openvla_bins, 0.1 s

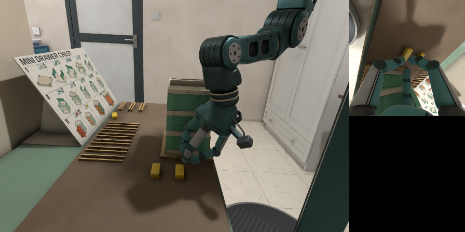R 38 96 495, -49 80 34, -87 -46 -17, 18, tips 0 -14 153, 12 7 152, -21 12 152. Base. Camera 345, 5 -93 -38

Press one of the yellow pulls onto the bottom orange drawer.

128 132 130 128 128 128 32 128 128 128 128 128 128 128 128 128 128 128 128
